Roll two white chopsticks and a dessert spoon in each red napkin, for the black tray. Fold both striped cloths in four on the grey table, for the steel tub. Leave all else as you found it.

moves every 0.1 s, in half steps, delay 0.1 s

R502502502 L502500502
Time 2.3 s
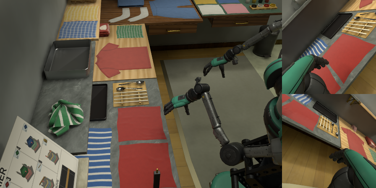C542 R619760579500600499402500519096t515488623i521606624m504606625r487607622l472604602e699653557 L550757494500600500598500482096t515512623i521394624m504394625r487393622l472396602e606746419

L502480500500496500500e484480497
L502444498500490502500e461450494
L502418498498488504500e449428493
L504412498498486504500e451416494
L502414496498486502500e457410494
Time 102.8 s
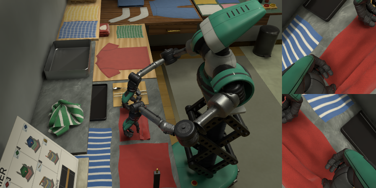C542 R488797543533594510410534472024t515527625i521566626m504566626r487567622l473569609e551745613 L491797494534594495593465489023t514472624i521435625m504434625r488434622l472432609e557726431

R492482501495500516500 L490484497502500518500m500499500
R490482501493502517500t500499500i500501500m500501500r500502500l500502500 L490484499504500518500t501502500i500498500m500499500r500498500
R490484501493502517500i500501500 L492484499504500518500m500499500r500499500l500499500
R492484501495500516500 L492484499502500518500
R496490500 L496490498
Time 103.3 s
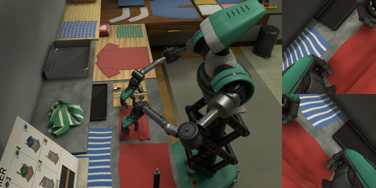C542 R485793543520598506406521472026t514526625i521567626m504567626r487569622l473570609e553745616 L487793493520598497597480488027t515474624i521433625m504432625r488432622l472430609e560725428

R500498500498500504500 L500498500500500504500
hold
hold
R496510498499500506500 L496510500501500506500
R490518497497500512500 L486520499501500512500
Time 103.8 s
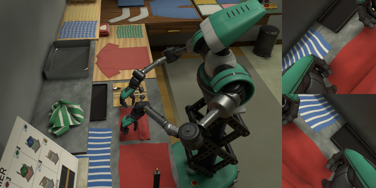C542 R484792543516599505406517471026t514526625i521568626m504567626r487569622l473571609e554745617 L486792493516599498598484488027t515475624i521432625m504432625r488432622l472430609e560725427

R488524495495500514500 L480524500501500516500
R486524495495500516500 L480524500503500516500
R486526495495500516500 L480526500503500516500
R488524495495500514500 L482524500501498516500
R490522497497500510500 L488522501501500512500e492512519
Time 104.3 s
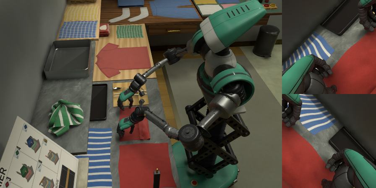C542 R479798541503600501404503471026t514526625i521568626m504567626r487569622l473571609e557748617 L479798493503600500599497488027t515475624i521432625m504432625r488432622l472430609e561729428

R492520499499500508500 L492520501501500508500e491508517
R494520501499500508500 L494520501501500508500e491510517
R498520500499500506500 L496520498501500506500
R500512500 L498512498
L502504500
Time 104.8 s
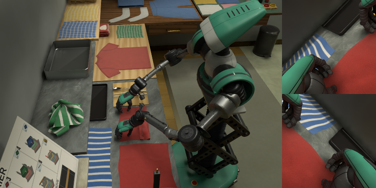C542 R476803541496600499404496471026t514526625i521568626m504567626r487569622l473571609e558750616 L476803493496600500599504488027t515475624i521432625m504432625r488432622l472430609e562731429

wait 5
R502500500
hold
hold
hold
R500502500 L500504500
R496504500 L496504500
L498504500
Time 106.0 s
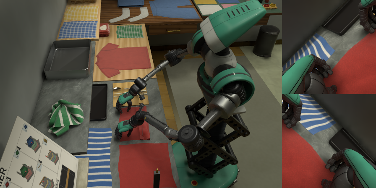C542 R475803541496600499404496471026t514526625i521568626m504567626r487569622l473571609e558750615 L475804493496600500599504488027t515475624i521432625m504432625r488432622l472430609e561732430

hold
hold
R504502502 Lt500499500
R504504502 L504504500t499499500
R502508502 L504506500
R502508500
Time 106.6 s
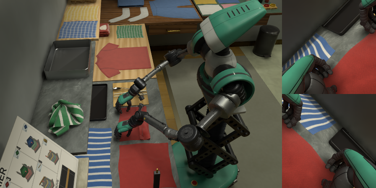C542 R475804541496600499404496471026t514526625i521568626m504567626r487569622l473571609e558750615 L475804493496600500599504488027t515475624i521432625m504432625r488432622l472430609e561732430

R502508500 L502508500
R502510500 Lt499499501
Rt501500500
hold
R502510500 Lt500499500
hold
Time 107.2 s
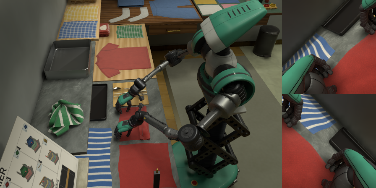C542 R475805541496600499404496471027t514526624i521568626m504567626r487569622l473571609e558750615 L475804493496600500599504488027t515474625i521432625m504432625r488432622l472430609e561732430

hold
Rt501503500i500498500m500499500r500495500l499495500 Lt500497499i500502500m500502500r500502500l500502500
Rt501507499i500496499m500498499r500493500l499493500
Rt502510498i500494499m500497499 L504508500
Rr500496500l500496500 L504508500500500502500t500497500
R502508502t501510497i500495499m501497499 Lr500504500l500504500
R504506500t501508498i500496499m501497499r500498500l500498500 Lt501493498i499503499m500502499r500506500l500506500
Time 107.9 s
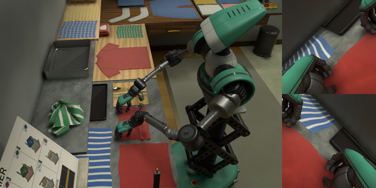C542 R475805541496600499404496471015t515534623i521562625m504565625r487562622l472564609e558751615 L475804493496600500599504488024t515474624i521434625m504434625r488434622l472432609e561732430

R502500500 L502502500t501487497i499507499m500504499r500506500
Rm500498500r500498500l500498500 Lt502484496i499508498m500505499
R500500500i500498500m500498500 Lt501489497m500503499
Rt500501500m500498500r500498500l500498500 Lt501493498i500504499m500503499r500502500l501502500
Rt500502500i500498500m500498500 Li500503500r500502500l501503500
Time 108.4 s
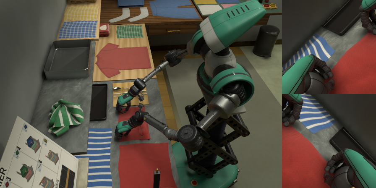C542 R475805541496600499404496471004t516541621i521558624m504561624r487559622l472561609e558751615 L475804493495600500599505488004t516459621i520442624m504439624r488440622l472438609e561732430

Rt499488503i500507501m500504501r500506500l500506500 Lt499513504i501493502m500496502r500495500l500495500
Rt499491503i500504501m499501501r500503500l500503500 Lt499512504i501494502m500497502r500497500l500497500
R502504500t499496502i500502501r500498500l500498500 L504504500t499509503i500496501m500499501
R504508502t500505499i500496500m500498500 L504506500
R504510502t501512497i499493498m500497499 L504510500i500501500
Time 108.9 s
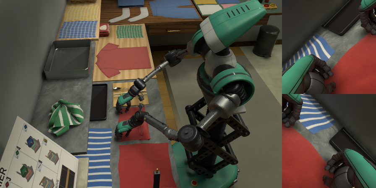C542 R475805541496600499404496471011t515535623i521561625m504561625r487560622l472561609e558751615 L475804493495600500599505488014t516467624i521438625m504437625r488438622l472436610e561732430

Ri499494498r500498500l500498500 Lm500501500
Rt501505499i500497499 L502510500t499501501
Rt500499501i500500501r500498500l500499500
R502508502t499496501i500501501m500500501l500499500 Lt500501501
R502510502t499495502l500498500 L504510500
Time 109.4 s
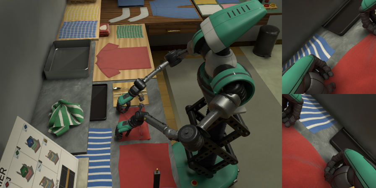C542 R475805541496600499404496471000t516544622i521555624m504559624r487556622l472558609e558751615 L475804493495600501599505488014t515467624i521439625m504439625r488438622l473436610e561732430

Ri500502501r500499500
Rt500498501i500501501 Lt500499500i500502500m500502500r500502500l500503500
R504512502r500499500l500499500 Lt500495499m500501500r500506500l500506500
L504508500t501490497i500505499m500502499
Rr500499500 Lt502484495i499507498m500503499l500504500
R504510502t500499500i501500500m500499500 L502508500t501492498i500504499m500502500r500502500
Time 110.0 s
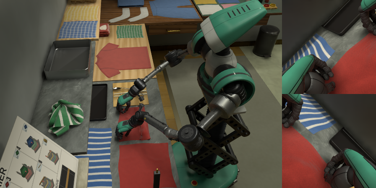C542 R475805541495600499405495471000t516542622i520555624m504559624r487554622l472556609e558751615 L475804493495600500599505488008t515463624i521441625m504440625r488443622l472441610e561732430

Rt500504499i500498499m500498500 Lt501492497i500504498m500503499
Rt501509497i500495498m500497499 Lt501494498i500504499r500501500l500501500
L504506500t499507502i500497501m500498501l500500499
Rm500498500r500499500l500499500 L504506500t500503501i500500501m500499501r500501500l500501500
R504510502 L504508500t501496499i500503499m500501500r500501500l500501500
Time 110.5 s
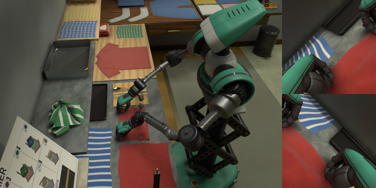C542 R475805541495600499404495471000t515545621i521554624m504556624r487554622l472556609e558751615 L475804493495600501599505488000t515458622i521445624m504443624r488445622l472443609e561732430

Rt501505498i500496499 Lt500504502i500497501m500498501r500500499l500500501
Rt501504499l500499500 Lt500498500i499500500m500500501r500501500l500501500
Rt501505498 L504510500t500497499i500501500m500501500r500501500l500501500
Rt502507498i500495499m500499500r500499500 Lt501491496i500505498m500503499
Rt502507497l500499500 Lt501490496i500505498r500501500l500501500
Ri499494498 L504508500t501492497r500501500
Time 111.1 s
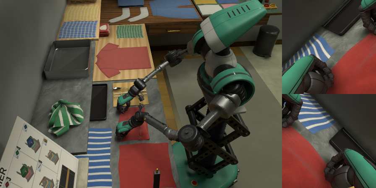C542 R475805541495600499404495471000t515545622i521554624m504555624r487553622l472554609e558751615 L475804493495600501599505488000t515455622i521445624m504445624r488447622l472444610e561732430

Rt502508497m500498499r500499500
Lt500504503i500500502m500502502r500505500l500506500
Lr500505500
Lt500502502i500501501m500503501r500505500
Lt500499501i500504500m500504500
R504512502 Lt500497501i500505500m500505500
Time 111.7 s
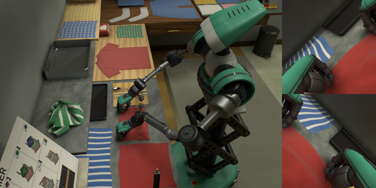C542 R475805541495600499405495471000t515546622i520554624m504553624r487551622l472554609e558751615 L475804493495600501599506488000t515457624i521446625m504448625r488452622l472450610e561732430

Lm500505500
Lt501496500i500506499m500502500
L506510499t501492497i499509497m500505498
Lt502485495i499512496m501506498
Lt502481493i498514495m501507497
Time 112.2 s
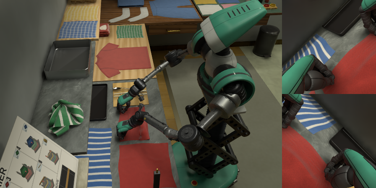C542 R475805541495600499405495471000t514546622i520554624m504553624r487551622l472554609e558751615 L475804493495600500599505488000t515456625i522447626m504451626r488453622l472451610e561732430

hold
hold
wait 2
R504506502 L504506498
R504502502t501502499i500497499m500501500r500502500l500502500 L504502498t502487495i500510496m500503498r500499500
R504500502t501494501i500501500m500503501r500505500l500505500 L504500498t501500499i500501499m500495500r500494500l501495500
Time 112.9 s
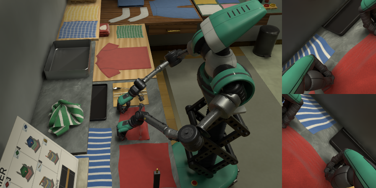C542 R475805541496600499404496471000t515546622i520554624m504554624r487552622l472554609e558751615 L475804493495600500599505488000t514455625i521448626m504453625r488453622l472451610e561732430

R504496502t501489503i501504501m500505502r500508500l500506500 L504496500t501501500i500503499m500498500r500497500l500497500
R504496502500500498500t501488503i500507501m500506502r500508500l500506500 L504496500500500498500t500507499i500494500m500492500r500492500l500494500
R504498502502500498500t500492502i500505501m500504501l500505500 Lt500504500i500500499m500497500r500497500l500497500
R504500502502500498500t500494500i500505500m500505500r500505500l500506500 L504502500500500498500t500508499i500493500m500492500r500493500l500492500
R506500499502500498500t500498500i500501500m500502500r500501500l500503500 L504502500500500498500t500503500i500500499m500498500r500498500l500497500
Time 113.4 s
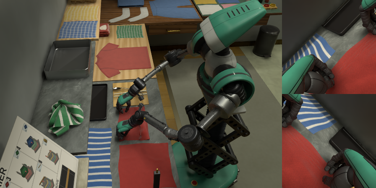C542 R475804541497600500404497471011t515534625i521560626m504560626r487561622l473562609e558750615 L475803493496600500599504488000t515460624i521445626m504446625r488446622l472445610e561732429

R506500499500500498500t500495500i500505500m500505500r500505500l500505500 L506502499500500498500t500507500i500495500m500493500r500493500l500494500
R506502499500500498500t500498500i500502500m500502500r500502500l500502500 L506500501500500496500t500503500i500499499m500498500r500497500l500497500
R504502502502500498500t500494500i500506500m500505500r500506500l500505500 Lt500508500i500493500m500492500r500493500l500493500
R504500502502500496500t500498500i500502500m500501500r500502500l500502500 L504502500500500498500t500502500i500498500m500498500r500498500l500497500
R506500499t500494500i500505500m500505500r500505500l500505500 L506504499500500498500t500507500i500493500m500493500r500494500l500493500
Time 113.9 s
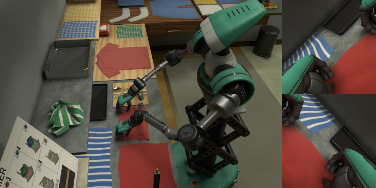C542 R476804541499600501404499471022t515528624i521566625m504566625r487566622l473568609e558750615 L476803493499600500599501488014t515468624i521439625m504439625r488438622l472436610e561731430

R506500499500500498500t500498500i500501500m500502500r500501500l500502500 L506502499500500496500t501502500i500498500m500498500r500498500l500497500
R506502499500500498500t500494500i500505500m500506500r500505500l500506500 Lt501508500i500492500m500493500r500493500l500493500
R504500502502500498500i500504500 L504500500500500498500t500508500i500492500m500492500r500492500l500493500
L506502501t500507500m500493500
hold
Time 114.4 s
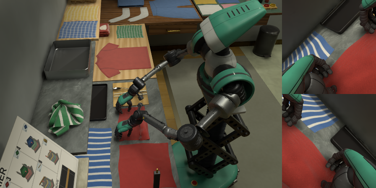C542 R476804541502600501404502471035t515522624i521572625m504572625r487572622l473575609e557750614 L476803493501600500599499488034t515477624i521429625m504429625r487428622l472427610e561731430

R504502500
hold
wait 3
R502506502
R502508502
R504508500
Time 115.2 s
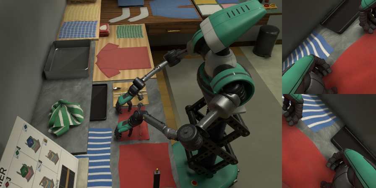C542 R476805541502600501404502471036t515521624i521572625m504572625r487572622l473575609e557750614 L476803493501600500599499488036t515478624i521428625m504428625r487427622l472426610e561731430

R504510500
R504510502 L502502500
Rm501501500
R504510502500500498500i501501500
Ri501502500
hold
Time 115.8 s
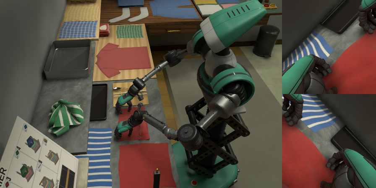C542 R476805541501600501404501471035t515521624i521571625m504572625r487572622l473575609e557750614 L476803493501600500599499488036t515478624i521428625m504428625r487427622l472426610e561731430

Ri500502501m500502501
Ri500502501
hold
Rt500503499i500500501m499500500r501496500l500496500
Rt501509499i500497500m500498500r501495500l500494500
Rt501514497i500494498m500497499
R506510501t501513497i500493498m500496499r500497500l500496500
Rt500507499r500497500l500497500
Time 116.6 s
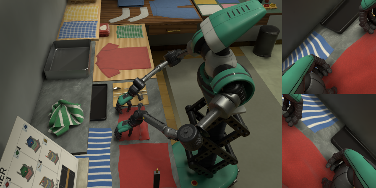C542 R476805541501600501404501471019t516533622i521566624m504569624r488567622l473569609e557750614 L476803493501600500599499488036t515478624i521428625m504428625r487427622l472426610e561731430

Rt500504499i500497500m500498500
Rt500501500r500498500l500498500
R504508502t500505499i500497500m500497500r500498500l500498500
R504510502t500502500i500498500r500498500l500498500
Rt500504499i500496500m500497500r500498500l500498500
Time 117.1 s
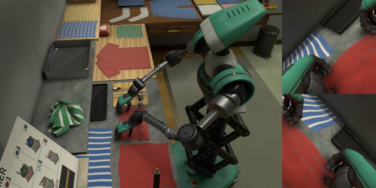C542 R476805541501600501404501471011t516538621i521563624m504566624r488564622l473566609e557750614 L476803493501600500599499488036t515478624i521428625m504428625r487427622l472426610e561731430

Rt500504499i500496500m500498500r500497500l500498500
Rt500500501i500499501m500499501l500498500
R506510503t500502500i500498500m500498501r500498500l500498500
Rt500503500i500498500r500498500l500497500
Rt500505498i500496499m500497500r500497500
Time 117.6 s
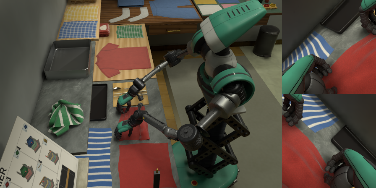C542 R476805541501600500404501471005t516541621i521559624m504562624r488561622l473563609e557750614 L476803493501600500599499488036t515478624i521428625m504428625r487427622l472426610e561731430

Rt500504499l499497500
Rt500504499i500497499m500498500r500498500
hold
Ri500496499m500499500r500499500l500499500
Rm500499500r500498500l500499500
hold
Rm500499500l500499500
Rt500504498
hold
Rm500499500
hold
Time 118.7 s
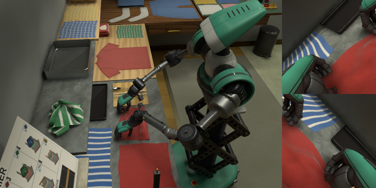C542 R476805541501600500404501471000t516544621i521557623m504558624r488556622l472558609e557750614 L476803493501600500599499488036t515478624i521428625m504428625r487427622l472426610e561731430

hold
R506512503
hold
Rt500505499 L504506500
L504508500
Ri500495499l500499500 L502510500
Rm500499500r500499500
Rt500505498 L504510500
R504512502i499494499l500499500 Li500499501
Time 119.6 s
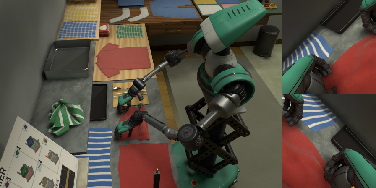C542 R476805541501600500404501471000t516544621i521558624m504557624r488556622l472558609e557750614 L476804493501600500599499488035t515478624i521429625m504428625r487427622l472426610e561731430

Rm500499500
Rt500506498 Lm500499501
Rm500498500r500499500l500499500 Li500498501m501499501
Rt501507498i500494499
Ri500494498l500499500 Lm500498501
Rt501508497i500493498r500499500l500499500 Li500497500
Rm500498500r500498500l500499500
Rm500498499l500499500
L504510500t500498500i500501500m500501500r500505500l500504500
Rt501509497l500499500 Lt500493499i500504499r500507500l500506500
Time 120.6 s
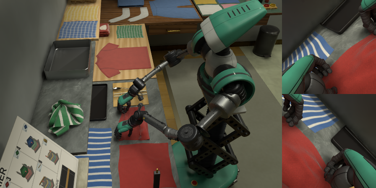C542 R476805541501600500404501471000t516543622i521556625m504556624r488553622l472555609e557750614 L476804493500600501599500488036t515479624i521428625m504428625r487427622l472426610e561731430

Lt500499500i500501500m500501500r500503500l500503500
Lt500496500i500502500m500501500r500503500l501503500
Lt500501501m500501501r500498500l501498500
Lt500498500r500502500l500501500
Ri500492498 Lt501491498i500504499m500502499r500502500l500502500
Lt500501500i500501500m500501500r500499500l500499500
Rm500498500 Lt500501500i500499500m500499500r500501500l500501500
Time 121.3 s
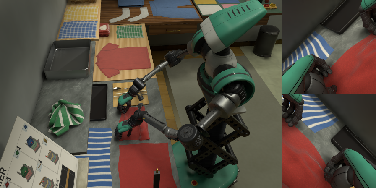C542 R476805541501600500404501471000t516543622i521556625m504556624r488552622l473554609e557750614 L476804493500600500599500488027t515473624i521431625m504431625r487433622l472431610e561731430

Rt501510496r500499500l500499500 L504510500t500499500i500500501m500500501r500502500l500502500
Rm500498499 Lt500501501r500500499l500500499
Rm500498499 Lt500498500r500501500l500502500
Ri499492497 Lt500492498i500503499m500502500r500502500l500502500
L506510497t500501500i501500500r500499500l500499500
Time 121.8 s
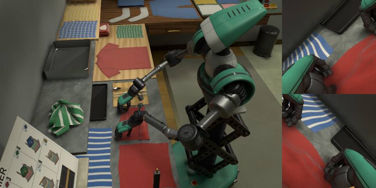C542 R476805541501600500404501471000t516543623i521556625m504554624r488551622l473553609e557750614 L476804493500600501599500488024t515472624i521433625m504432625r487434621l472432609e561732430

Lt500502500i500499500m500499500r500501500l500501500
Lt500498500i500501500m500499500r500502500l500502500
Ri500492497 L504510500t500501501i500500501m500501501r500500501l501500500
Lt500499500i500499501m500500501r500501500l500501500
Lt500494498i500503499m500502500r500502500l500501500
